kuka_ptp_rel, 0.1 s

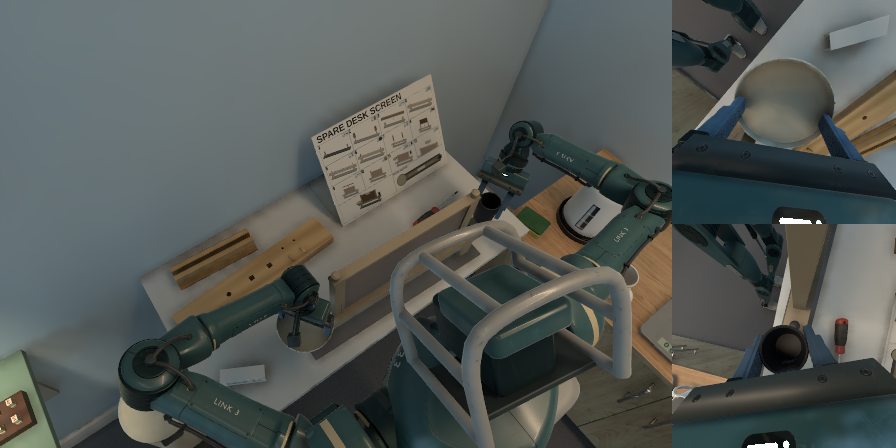R joints 108 88 -119 94 -60 90 69, 333 -427 210, -21 48 -85, 91 41 1, 53. L joints 104 35 -115 124 -89 69 30, 348 112 187, 0 0 -100, 82 57 0, 103. Torso joints 487. Base. Camera 14 257 1220, 42 -29 -86, -56 -83 0

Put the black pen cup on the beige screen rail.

R: GRIP(42.8)
L: PTP_REL {A1 0.01, A2 0.20, A3 -0.04, A4 -0.02, A5 -0.01, A6 0.01, A7 -0.22}
L: GRIP(105.6)
